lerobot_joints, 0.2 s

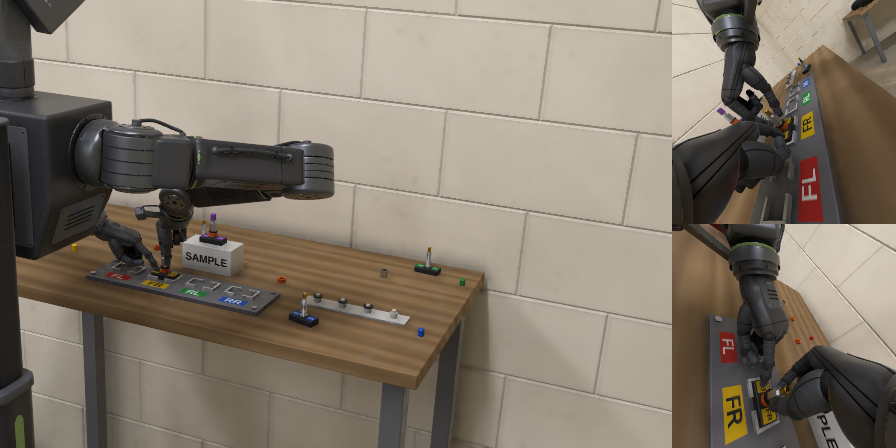R joints 81 46 -109 130 36 -53 61, 403 -59 916, 0 0 -100, 74 67 0, 4, tips 12 28 105, 14 51 106, 5 38 59, -8 34 52, -18 34 47. L joints 65 46 -102 122 31 -29 35, 390 16 877, 9 -20 -97, -41 88 -22, 0, tips 27 -65 79, 24 -92 102, 5 -34 54, -9 -32 49, -19 -31 46. Torso joints 761. Base. Camera -1048 -973 1567, 89 33 -31, 37 -93 5
{"right_j1.pos": 81.5, "right_j2.pos": 45.7, "right_j3.pos": -108.7, "right_j4.pos": 130.0, "right_j5.pos": 35.9, "right_j6.pos": -52.8, "right_j7.pos": 60.8, "right_grip.pos": 5, "right_thumb_x.pos": 12.2, "right_thumb_y.pos": 27.9, "right_thumb_z.pos": 105.4, "right_index_x.pos": 13.5, "right_index_y.pos": 51.2, "right_index_z.pos": 105.7, "right_middle_x.pos": 5.3, "right_middle_y.pos": 37.7, "right_middle_z.pos": 58.6, "right_ring_x.pos": -8.4, "right_ring_y.pos": 34.5, "right_ring_z.pos": 52.0, "right_little_x.pos": -17.7, "right_little_y.pos": 33.7, "right_little_z.pos": 47.4, "left_j1.pos": 65.2, "left_j2.pos": 46.5, "left_j3.pos": -102.0, "left_j4.pos": 122.0, "left_j5.pos": 31.5, "left_j6.pos": -28.9, "left_j7.pos": 35.2, "left_grip.pos": 0, "left_thumb_x.pos": 27.3, "left_thumb_y.pos": -65.2, "left_thumb_z.pos": 79.5, "left_index_x.pos": 24.1, "left_index_y.pos": -92.4, "left_index_z.pos": 102.2, "left_middle_x.pos": 4.7, "left_middle_y.pos": -33.9, "left_middle_z.pos": 54.0, "left_ring_x.pos": -8.6, "left_ring_y.pos": -31.6, "left_ring_z.pos": 49.2, "left_little_x.pos": -18.7, "left_little_y.pos": -31.2, "left_little_z.pos": 45.5, "t1.pos": 761.0, "forward.pos": 0.0, "left.pos": 0.0, "turn_left.pos": 0.0}

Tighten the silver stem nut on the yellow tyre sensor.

{"right_j1.pos": 81.5, "right_j2.pos": 45.6, "right_j3.pos": -108.7, "right_j4.pos": 129.9, "right_j5.pos": 35.9, "right_j6.pos": -52.8, "right_j7.pos": 60.8, "right_grip.pos": 11, "right_thumb_x.pos": 12.8, "right_thumb_y.pos": 24.4, "right_thumb_z.pos": 104.9, "right_index_x.pos": 13.0, "right_index_y.pos": 55.1, "right_index_z.pos": 105.1, "right_middle_x.pos": 5.3, "right_middle_y.pos": 37.6, "right_middle_z.pos": 57.8, "right_ring_x.pos": -8.5, "right_ring_y.pos": 34.5, "right_ring_z.pos": 51.4, "right_little_x.pos": -17.6, "right_little_y.pos": 33.7, "right_little_z.pos": 47.1, "left_j1.pos": 65.4, "left_j2.pos": 46.0, "left_j3.pos": -102.4, "left_j4.pos": 121.7, "left_j5.pos": 31.9, "left_j6.pos": -29.6, "left_j7.pos": 35.0, "left_grip.pos": 0, "left_thumb_x.pos": 27.2, "left_thumb_y.pos": -65.1, "left_thumb_z.pos": 79.4, "left_index_x.pos": 23.7, "left_index_y.pos": -85.5, "left_index_z.pos": 103.9, "left_middle_x.pos": 4.7, "left_middle_y.pos": -33.3, "left_middle_z.pos": 54.0, "left_ring_x.pos": -8.7, "left_ring_y.pos": -31.6, "left_ring_z.pos": 49.2, "left_little_x.pos": -18.5, "left_little_y.pos": -31.3, "left_little_z.pos": 45.4, "t1.pos": 760.7, "forward.pos": 0.1, "left.pos": -0.1, "turn_left.pos": 0.0}
